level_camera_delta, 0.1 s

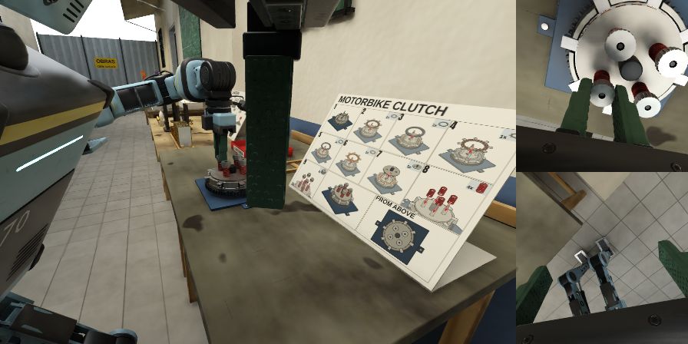R -4 54 60, 0 100 0, -14 0 -99, 110. L -102 208 654, -1 100 0, 50 0 -87, 22. Base. Camera 307, 0 36 93, 100 -1 0

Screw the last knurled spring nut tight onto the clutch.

R500500500 L500500500499556500488
